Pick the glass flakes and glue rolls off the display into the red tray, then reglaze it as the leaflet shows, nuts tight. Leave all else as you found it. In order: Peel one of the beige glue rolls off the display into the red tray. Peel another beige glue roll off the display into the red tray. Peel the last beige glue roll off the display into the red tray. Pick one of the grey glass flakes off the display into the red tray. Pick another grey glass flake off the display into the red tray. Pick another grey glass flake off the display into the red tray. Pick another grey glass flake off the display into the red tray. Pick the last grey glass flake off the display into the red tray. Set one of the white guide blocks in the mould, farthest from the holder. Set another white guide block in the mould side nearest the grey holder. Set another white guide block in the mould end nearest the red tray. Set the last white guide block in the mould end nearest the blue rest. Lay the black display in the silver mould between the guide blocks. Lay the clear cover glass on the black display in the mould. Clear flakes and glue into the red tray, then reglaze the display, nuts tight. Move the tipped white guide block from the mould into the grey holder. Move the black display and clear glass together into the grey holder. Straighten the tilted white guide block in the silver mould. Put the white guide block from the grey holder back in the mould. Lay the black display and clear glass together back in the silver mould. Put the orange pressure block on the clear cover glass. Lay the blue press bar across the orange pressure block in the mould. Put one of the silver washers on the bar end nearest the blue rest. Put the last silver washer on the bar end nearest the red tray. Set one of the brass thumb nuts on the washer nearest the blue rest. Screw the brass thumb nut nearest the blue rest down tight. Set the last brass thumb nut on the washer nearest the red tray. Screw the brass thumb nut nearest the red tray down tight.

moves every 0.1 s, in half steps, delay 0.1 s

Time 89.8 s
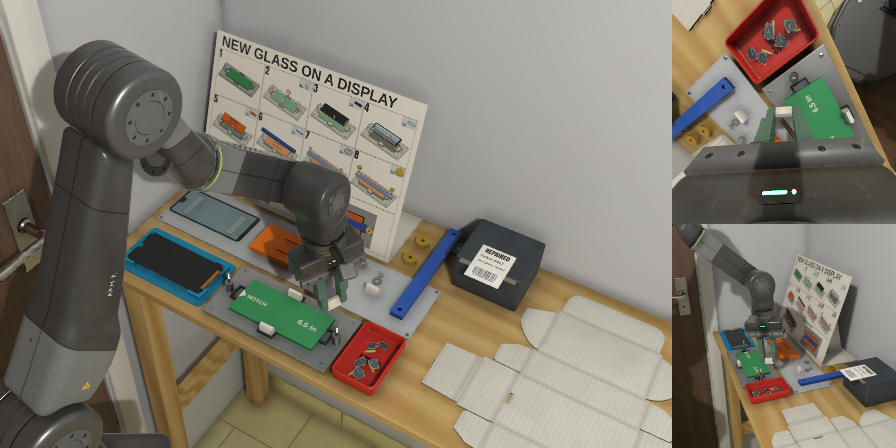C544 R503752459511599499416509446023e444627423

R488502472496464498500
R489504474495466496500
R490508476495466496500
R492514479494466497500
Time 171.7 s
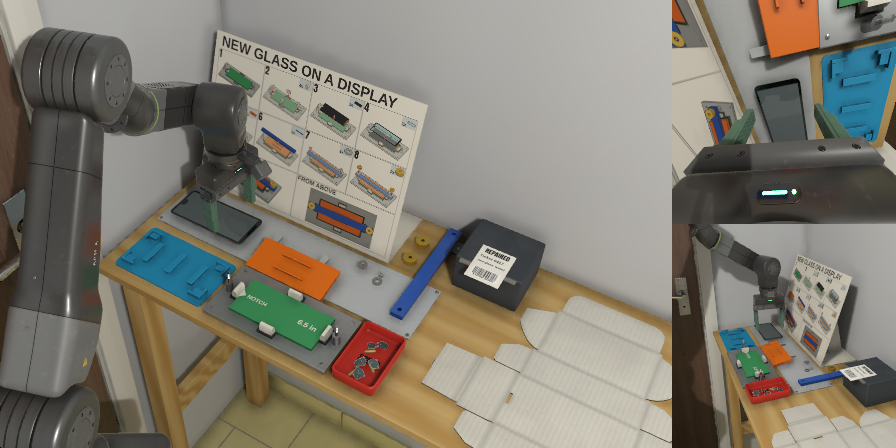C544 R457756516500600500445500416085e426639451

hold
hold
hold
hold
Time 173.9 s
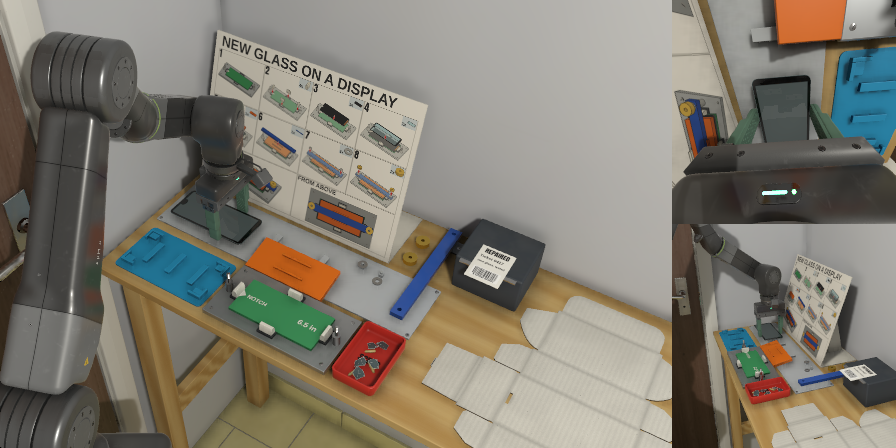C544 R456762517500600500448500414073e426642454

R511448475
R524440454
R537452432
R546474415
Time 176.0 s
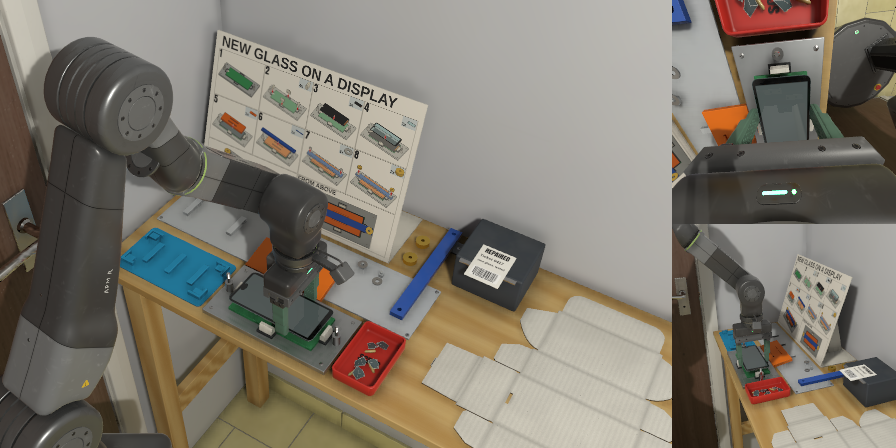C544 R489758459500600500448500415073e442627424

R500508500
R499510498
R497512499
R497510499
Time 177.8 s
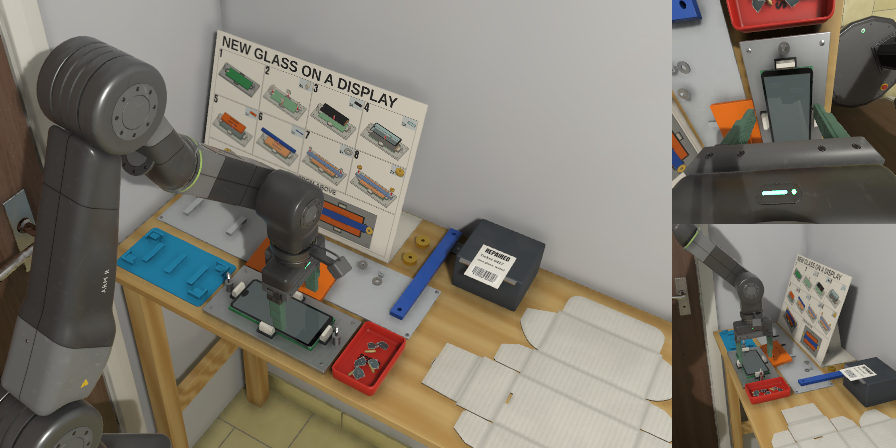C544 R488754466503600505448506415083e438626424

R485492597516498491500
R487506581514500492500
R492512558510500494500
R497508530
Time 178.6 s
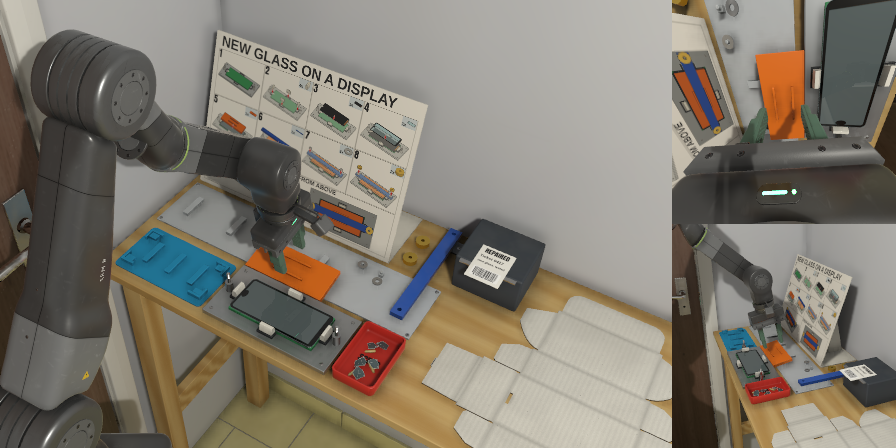C544 R485754487510598516449519416047e436629431

hold
R500512500
R501526502
R502530503
R501524502
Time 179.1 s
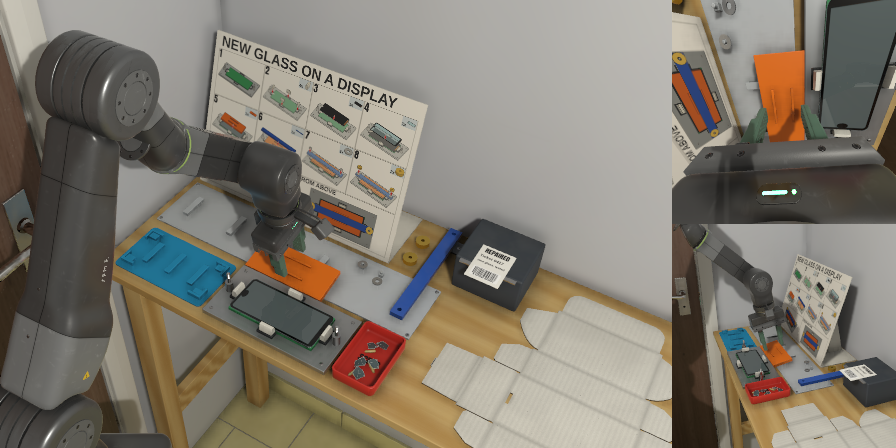C544 R486758488510598516449519416047e438631434

R498514501
R497506499
hold
R499498498
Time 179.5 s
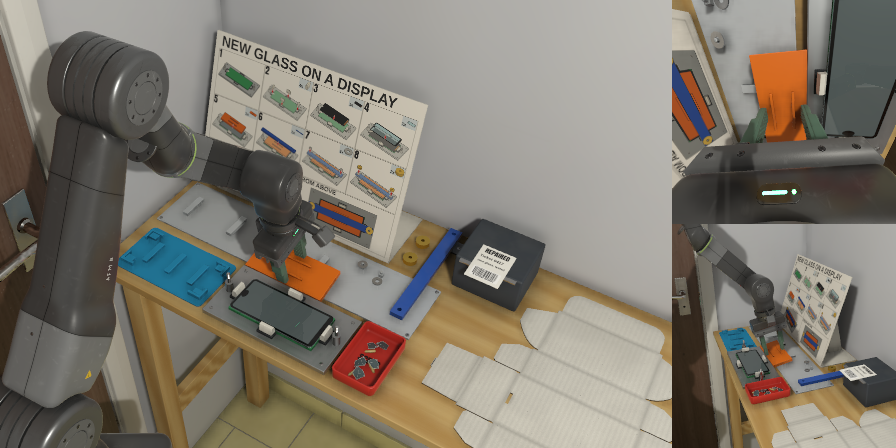C544 R486761488510598516449519416047e439632436

R499498498500502500460
R499498498500502500460
R499498498502500499460
hold
R499498498500500500460
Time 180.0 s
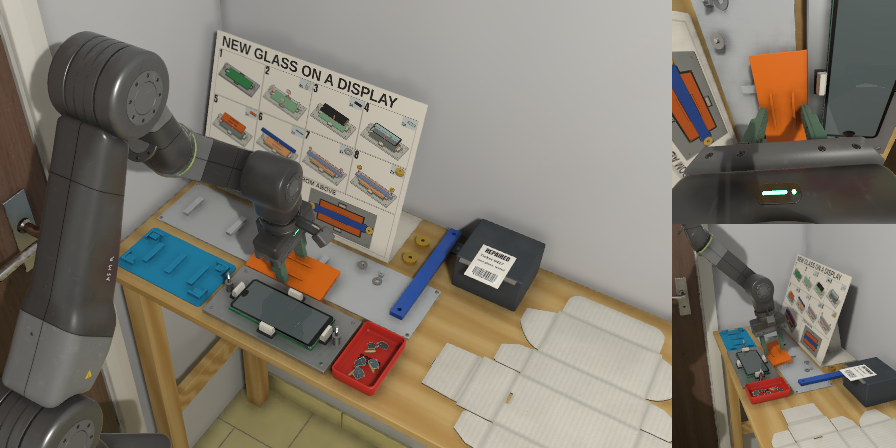C544 R486761488510598517449519416032e439632436

hold
hold
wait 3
R496490498
R498480497
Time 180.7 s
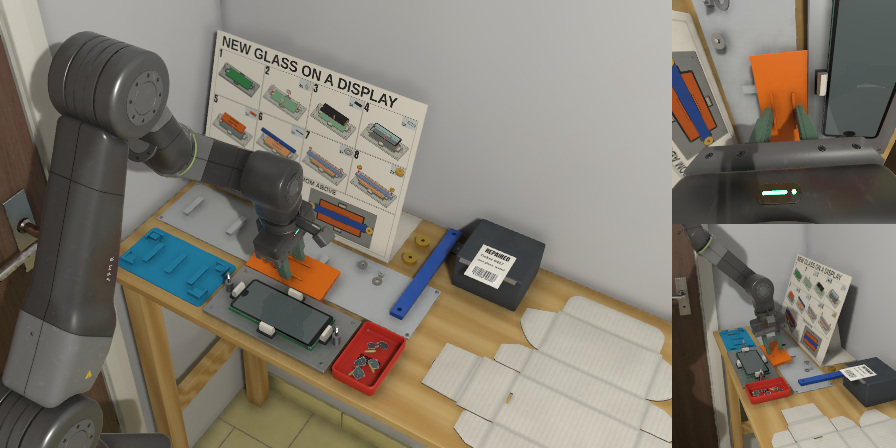C544 R486761488510598516449519416032e439632435

R496466493498500501500
R494454482497500502500
R489446453491500505500
R485450423486500508500
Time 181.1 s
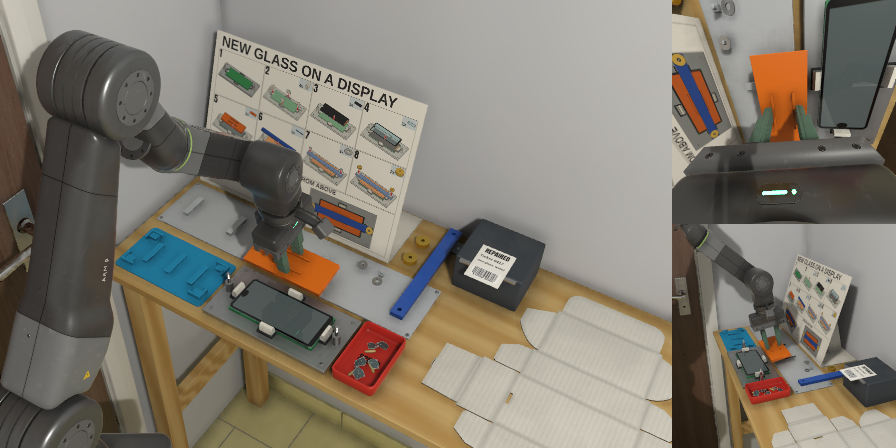C544 R485753485509599514448516416032e436627428

R486472404484500509500
R487500403484500509500
R491528429488500507500
R495540464491500505500
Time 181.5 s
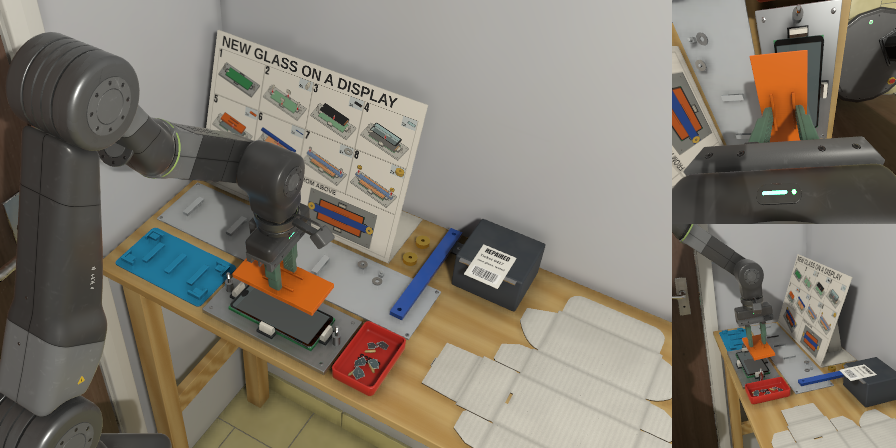C544 R483749466502600503448504415032e435624421

R498530485
hold
hold
hold
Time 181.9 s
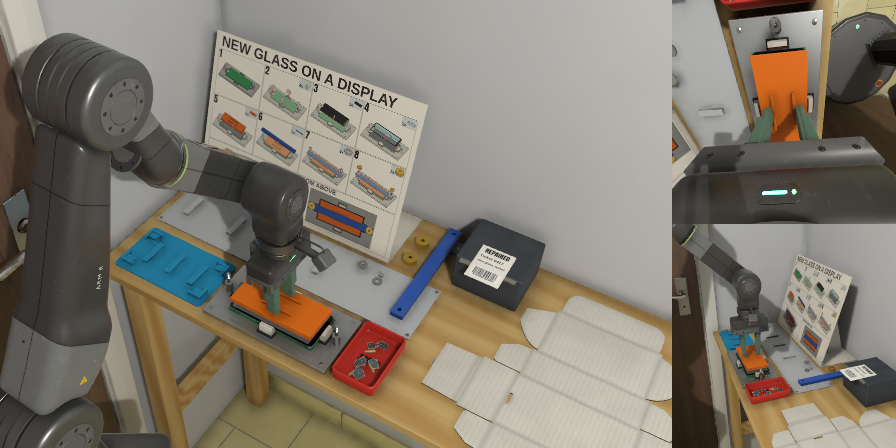C544 R482755463500600500448500415032e437625423

hold
hold
R498502501
R498504501
R498506501
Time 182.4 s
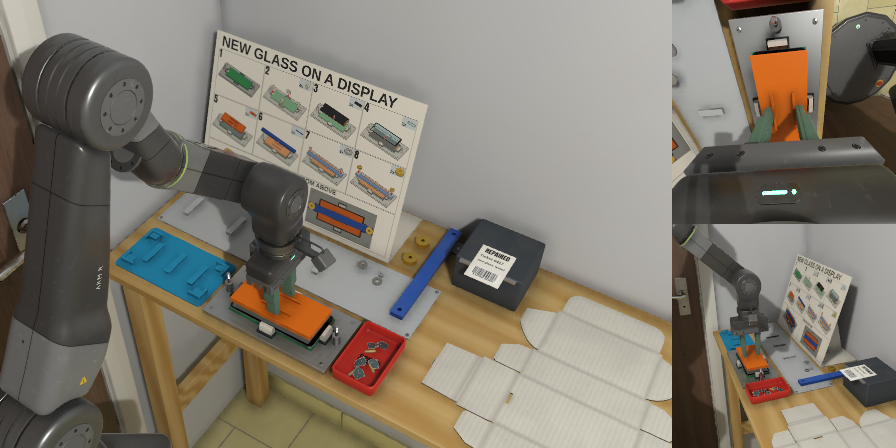C544 R482755463500600500448501415032e437626424

R497508499
R499510498
R499508498
R499506498
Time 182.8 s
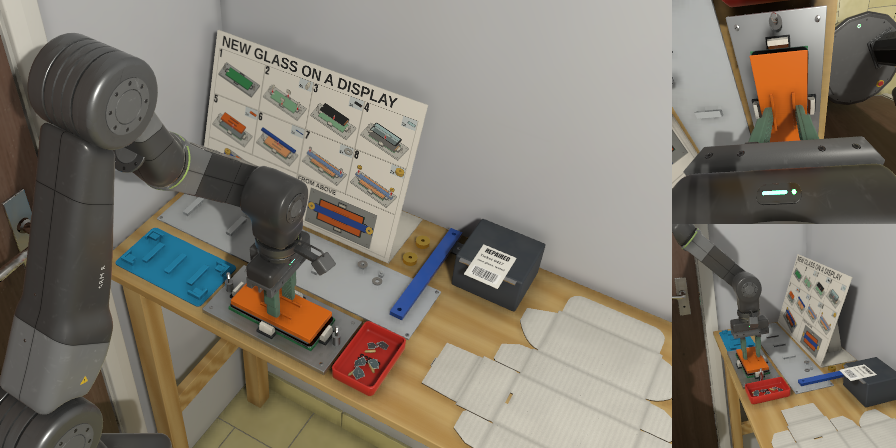C544 R482757463500600500448501415032e438626425

R497504499498500501511
hold
R497500499500500500500
hold
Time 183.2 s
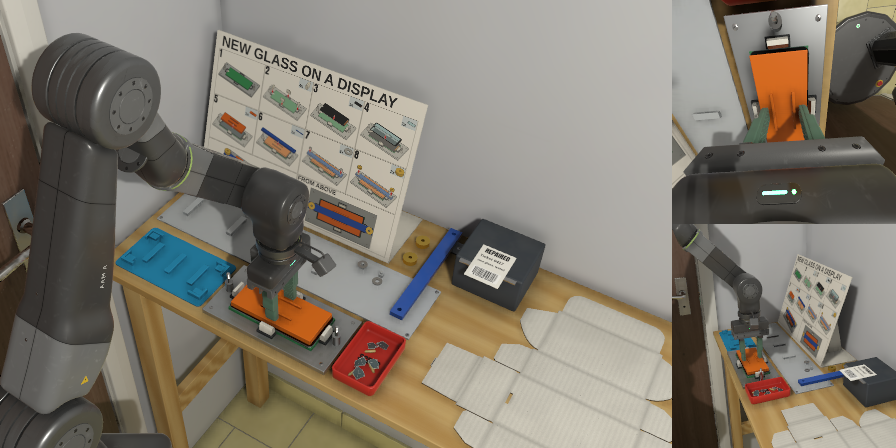C544 R482758463500600500448500415043e439627426

R499498498
hold
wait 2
R504478500500510500500
R516460504500522500500
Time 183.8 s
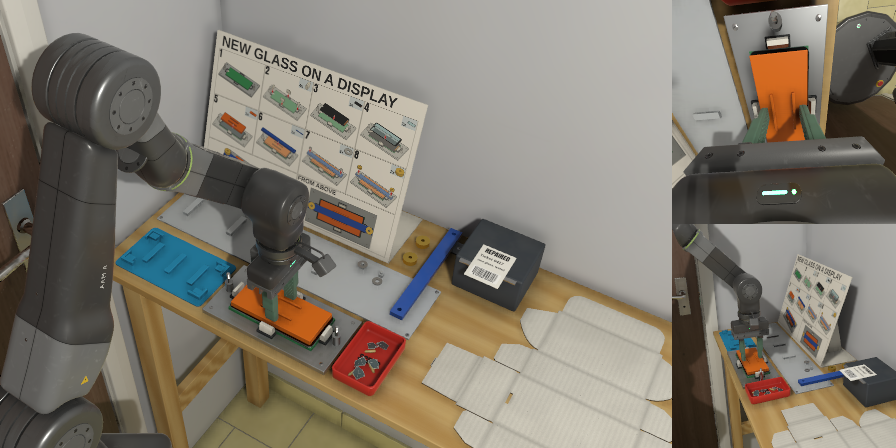C544 R483756463500600500445500416043e438626425

R547466517500542500500
R578482526500560500489
R595494532500568500500
R598498533500568500500
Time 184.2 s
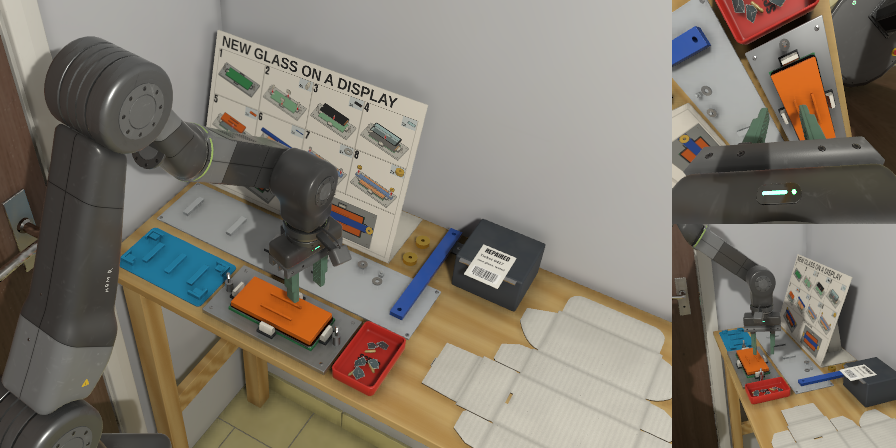C544 R498752469500600500417500445043e445629427

R598500533500568500500
R597498531500568500500
R597498531501568497500
R597498531501570497500
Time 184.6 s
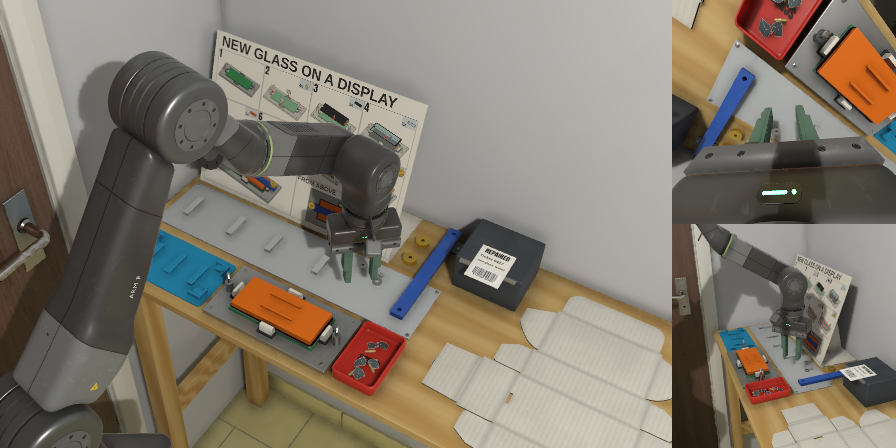C544 R520752476499600500400499494032e458639434

R597500531500570500500
R593506532500566500500
R569522522501556497500
R540534514501544497500
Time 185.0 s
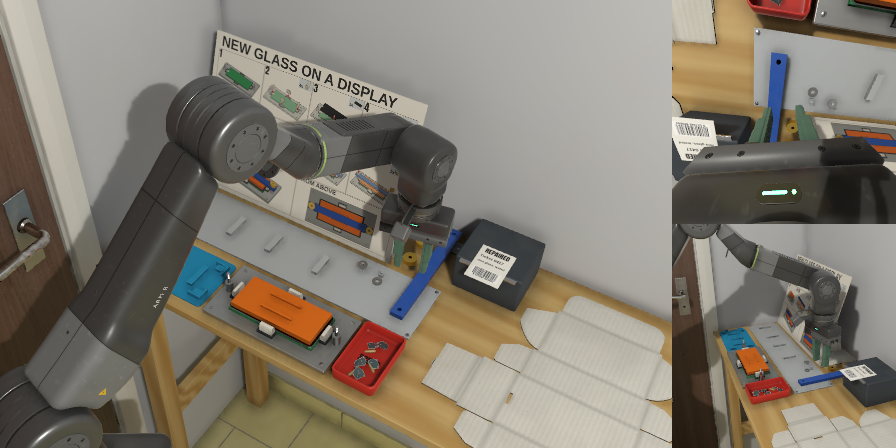C544 R540754483499600500409500542032e470651440

R517522506502526499500
R504506500
hold
hold
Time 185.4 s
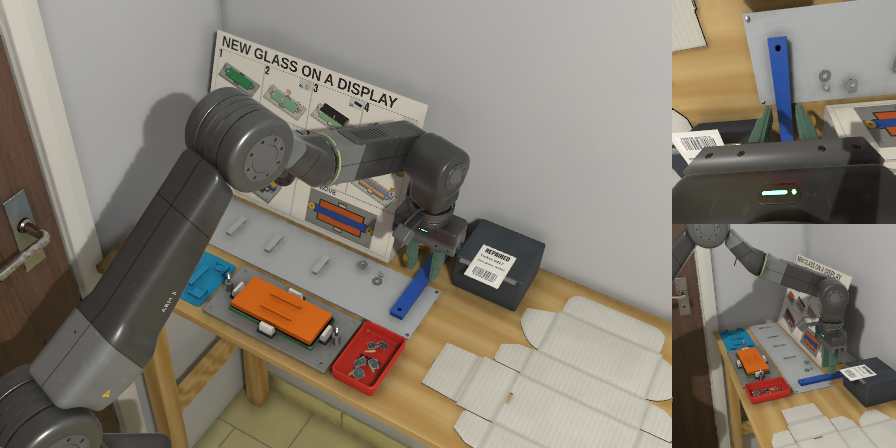C544 R542757484500600500415500552032e472654441

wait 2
R499510498
R498522497
R498526497
R496520498
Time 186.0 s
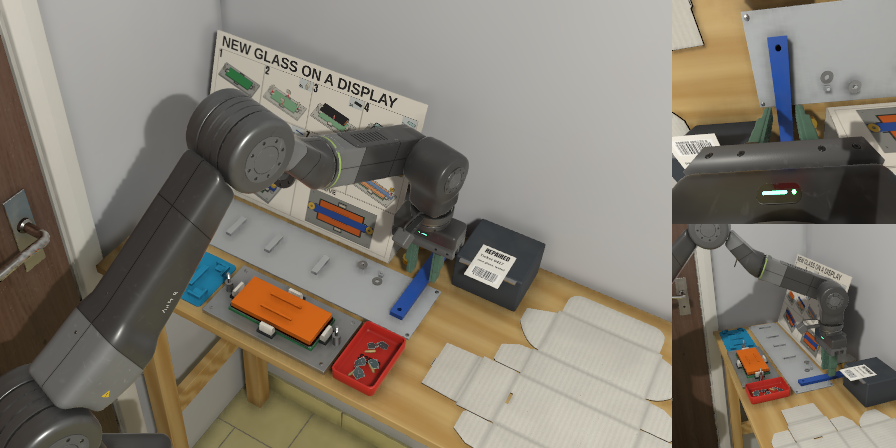C544 R542761484500600500415500552032e473656442

R497514499
R499506498
R499502498
hold
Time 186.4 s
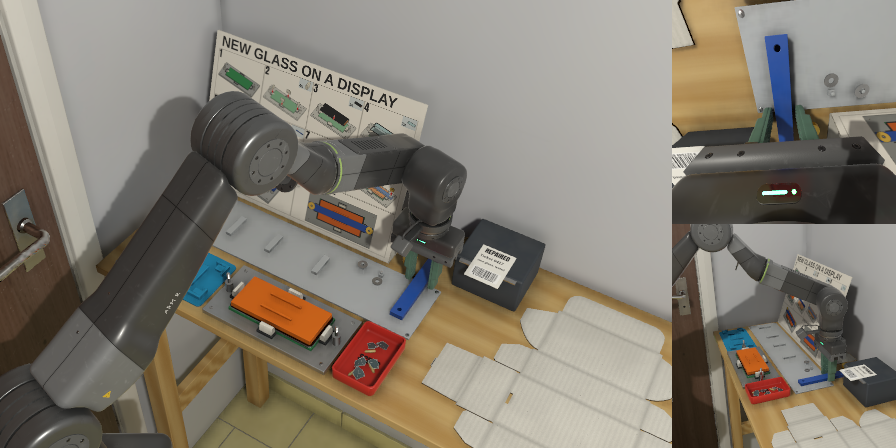C544 R542764484500600500415500552032e474657442

R497498499498500501467
hold
hold
R498498497
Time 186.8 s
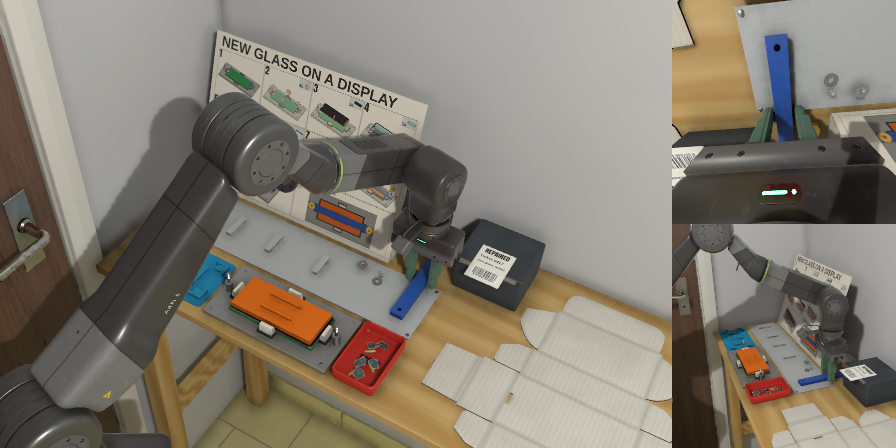C544 R542764484499600499415500552023e474657443

hold
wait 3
R499484498502504499500
R497470499502510499500
R490452499500520500500
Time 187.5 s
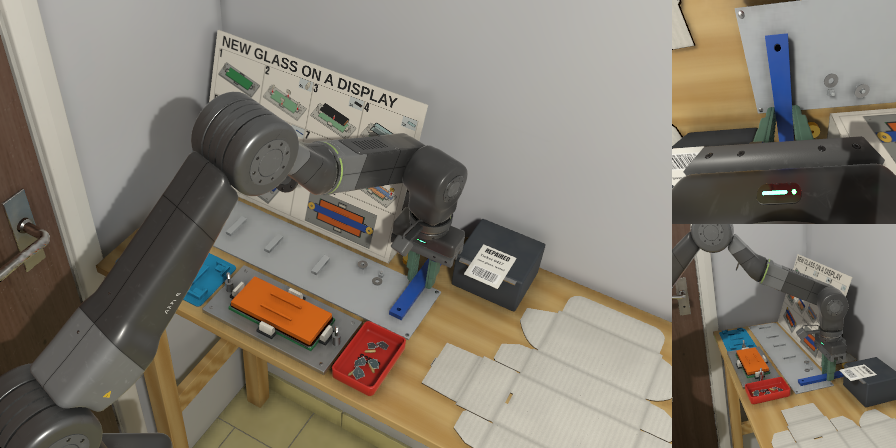C544 R542762484499600500416500554023e473655442

R481442499500528500500
R470442501500534500500
R459450501500536500500
R448462502500536500500
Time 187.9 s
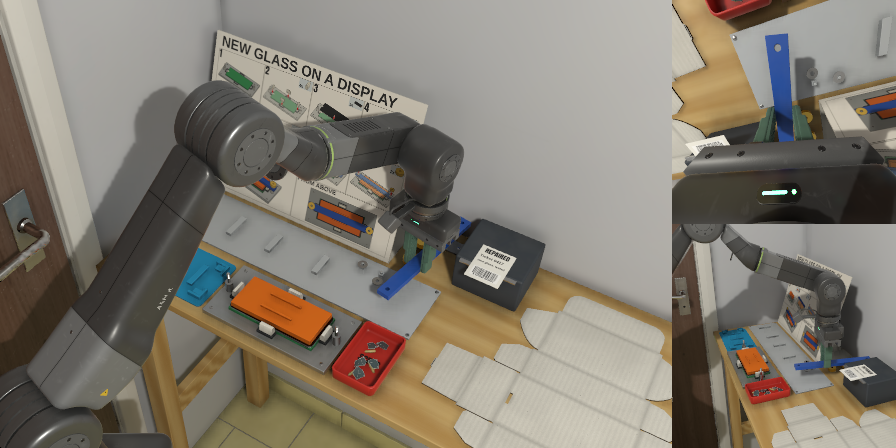C544 R537751484499600500430500571023e467648439

R440472500500536500500
R434482499500536500500
R434488499500536500500
R435494496500534500500
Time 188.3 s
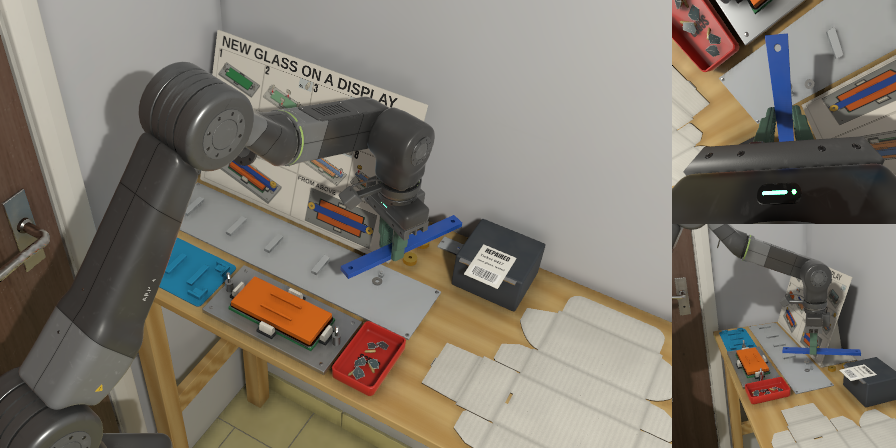C544 R524746484500600500452500588023e458640436

R433496493500534500500
R433496488500536500500
R436496486501536502500
R436498482501536502500
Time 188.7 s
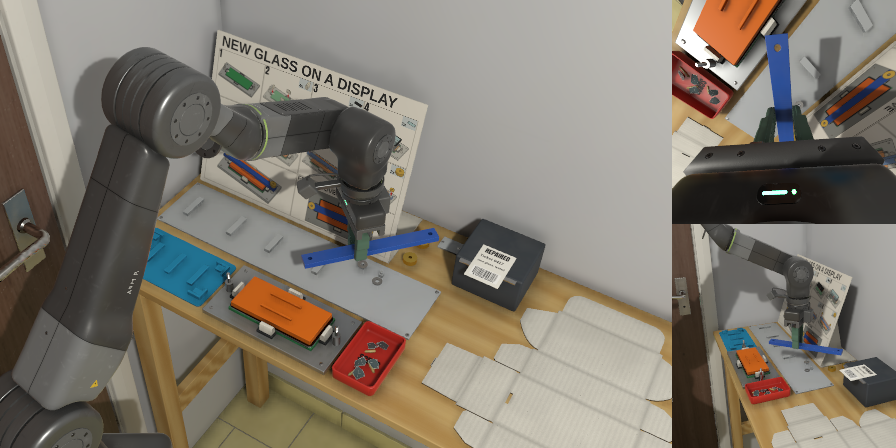C544 R510746483500600500478500598023e450634433

R437498479500536500500
R438496474500536500500
R439496471500536500500
R441498470500536500500
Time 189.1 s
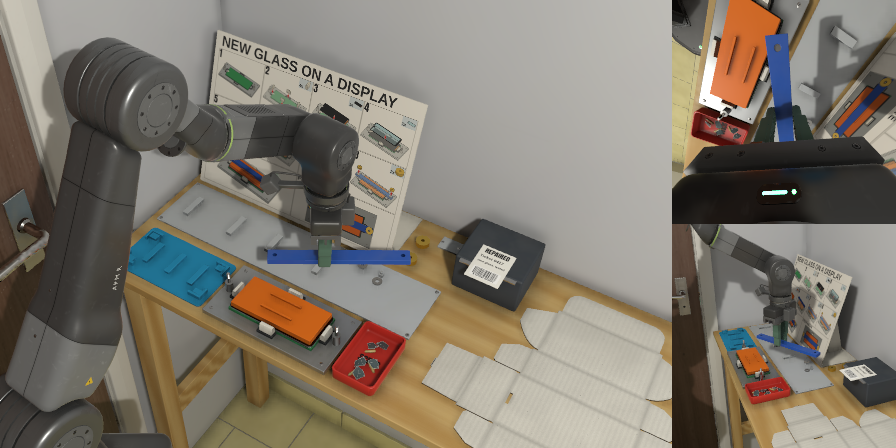C544 R497745478499600500506500600023e442629428

R441498467500536500500
R443498466500536500500
R445498465500534500500
R450510466500534500500
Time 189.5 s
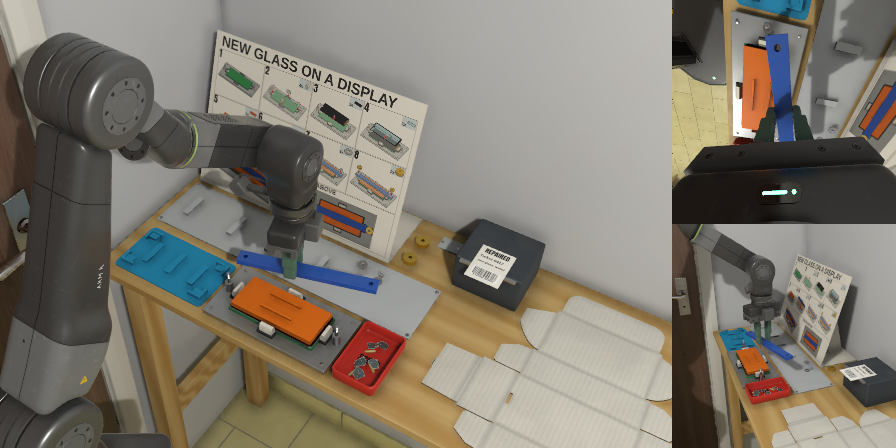C544 R484746471499600500533500594023e434624422

R459520473500532500500
R477524484498522501500
R492520493498510501500
R499512498
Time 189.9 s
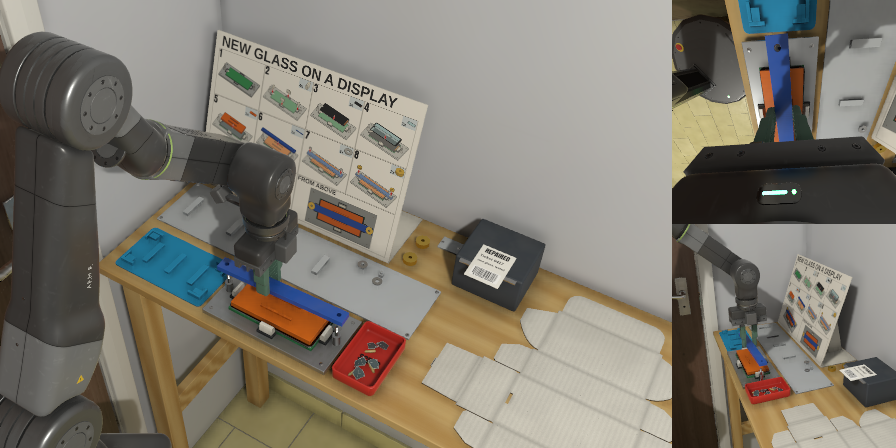C544 R477750466499600500551501586023e433624422

hold
R499498498502500499500
hold
hold
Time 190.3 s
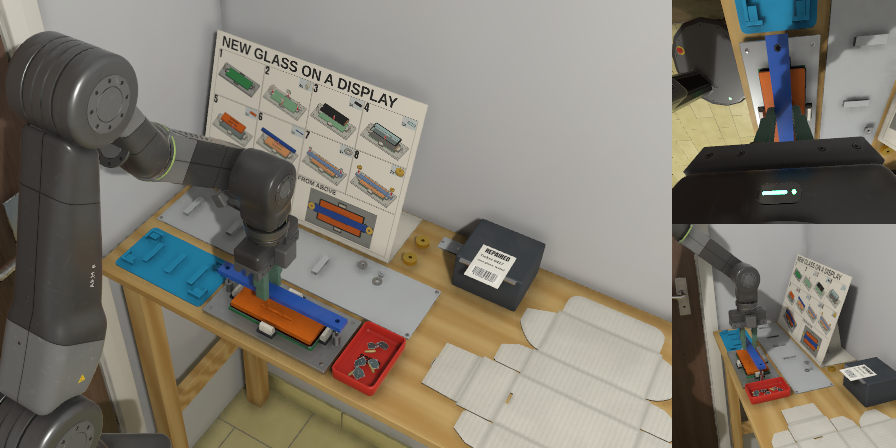C544 R477751466499600500552500586023e433624422

hold
hold
hold
R498496501
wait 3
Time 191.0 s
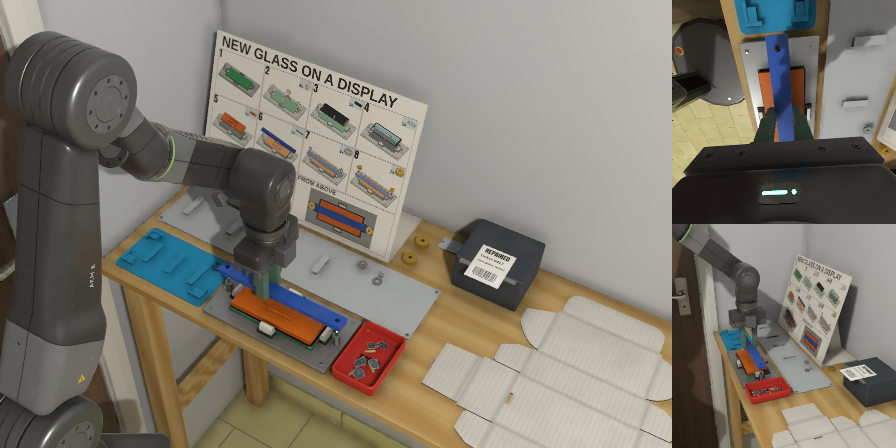C544 R477751467499600501551500586023e433624422

R499500498
R499504498
R499506498500502500500
R499508498
R499508498
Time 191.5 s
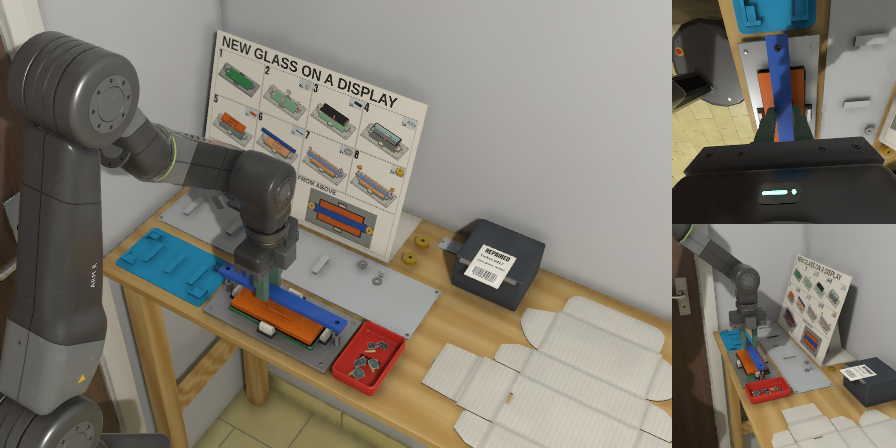C544 R477753466499600501552500585023e434624423

R499508498
R499508498
R499508498
R497506499
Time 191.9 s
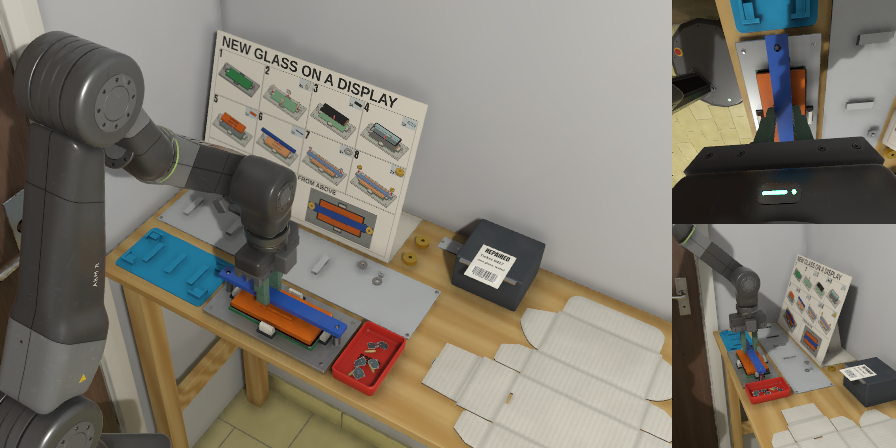C544 R477755466499600500552500585023e435625425

R498504501
R500504500
R500504500
R500504500
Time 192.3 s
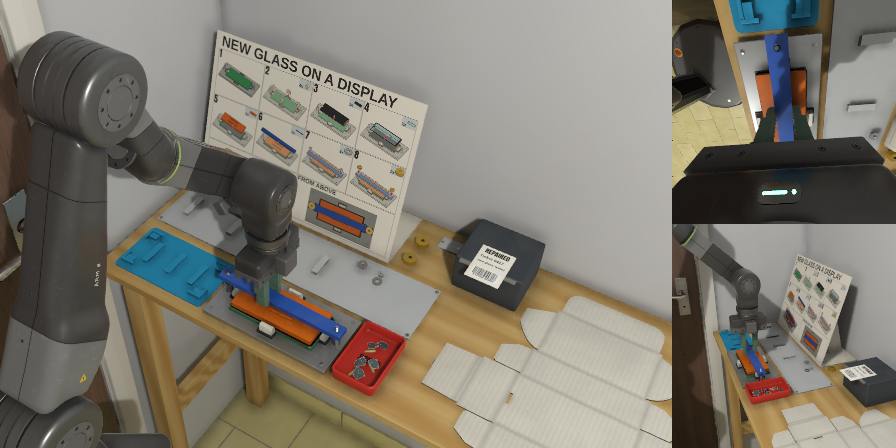C544 R477756467498600501552500585023e435626425

R499506498
hold
R500498500
hold
hold
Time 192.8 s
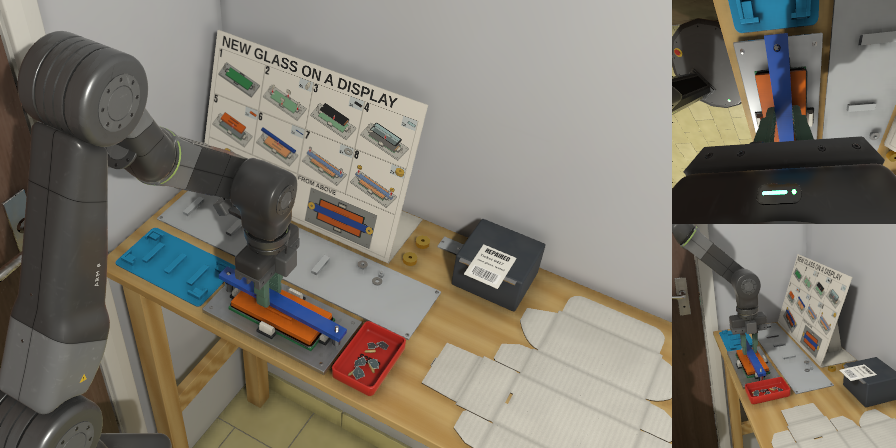C544 R477756466499600500552500585023e435626425

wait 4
R500496500
hold
hold
hold
R500498500500500496500
R499500498498500492500
R497500499498500492500
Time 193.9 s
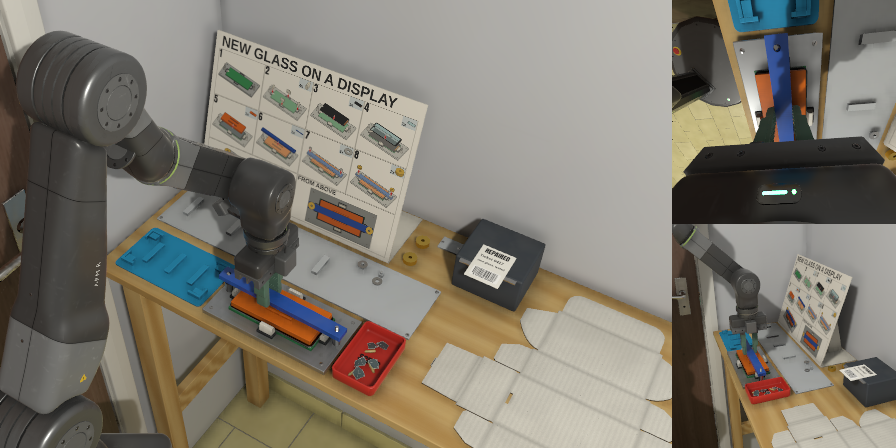C544 R477756466501600500552500585023e435626425

R498502501
R500502500499500498500
R499504498
hold
